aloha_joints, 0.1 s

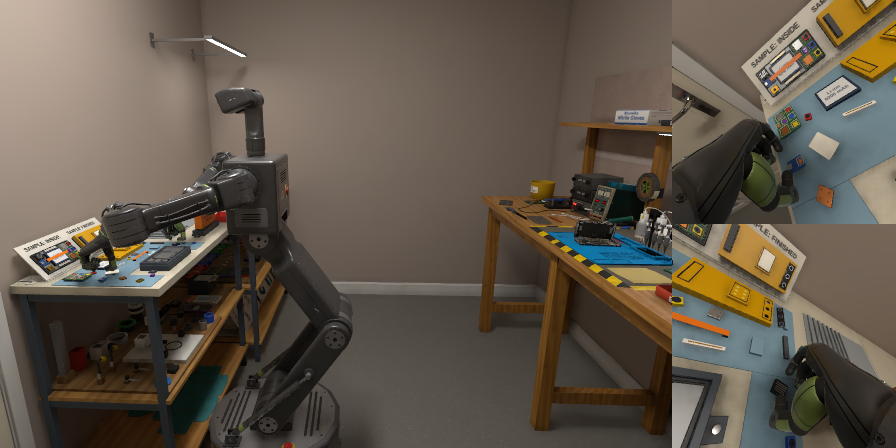R joints 93 47 -114 130 -138 86 -66, 421 -196 18, -1 -1 -100, 92 -39 0, 19, tips 17 23 106, 17 71 107, 6 43 74, -10 40 66, -22 39 60. L joints 77 53 -89 115 45 -69 70, 501 194 32, 0 -1 -100, -100 1 0, 17, tips 17 -24 106, 17 -69 107, 6 -44 74, -10 -40 66, -21 -39 60. Torso joints 429. Base. Camera -300 1425 518, 4 -97 -25, -100 -4 -1
[1.346, 0.924, -1.553, 2.004, 0.781, -1.203, 1.220, 0.18, 0.017, -0.024, 0.106, 0.017, -0.069, 0.107, 0.006, -0.044, 0.074, -0.010, -0.040, 0.066, -0.021, -0.039, 0.060, 1.630, 0.827, -1.997, 2.263, -2.404, 1.493, -1.155, 0.20, 0.017, 0.023, 0.106, 0.017, 0.071, 0.107, 0.006, 0.043, 0.074, -0.010, 0.040, 0.066, -0.022, 0.039, 0.060, 0.429, 0.000, 0.000, 0.000]

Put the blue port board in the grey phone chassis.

[1.310, 0.916, -1.563, 1.992, 0.737, -1.182, 1.239, 0.18, 0.017, -0.024, 0.106, 0.017, -0.070, 0.107, 0.006, -0.044, 0.075, -0.010, -0.040, 0.067, -0.020, -0.039, 0.060, 1.618, 0.824, -2.002, 2.257, -2.419, 1.487, -1.151, 0.20, 0.016, 0.023, 0.106, 0.017, 0.071, 0.107, 0.006, 0.044, 0.075, -0.010, 0.040, 0.066, -0.021, 0.039, 0.060, 0.429, 0.000, 0.000, 0.000]
